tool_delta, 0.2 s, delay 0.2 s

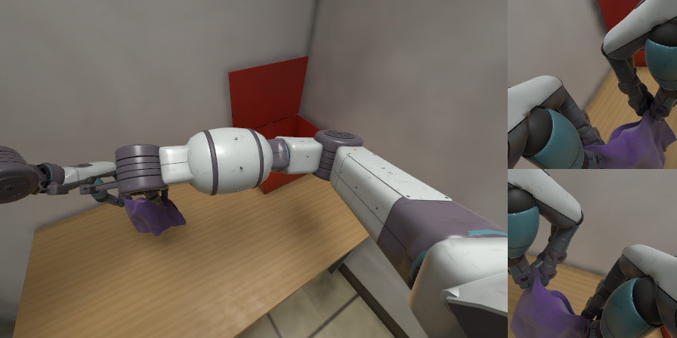R -286 473 357, -13 99 -2, -27 -2 96, 2, tips 22 43 154, 29 64 155, 5 67 154. L -390 472 350, 13 99 -1, -17 1 -98, 0, tips 20 -45 153, 31 -63 155, 6 -67 152. Base. Head -12 45. Camera 1545, 0 71 71, 100 0 0

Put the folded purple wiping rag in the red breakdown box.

R495505490500500498498t503532488i500478490m501493496 L504495492500500497500t504471488i498522490m501504498 B500500500
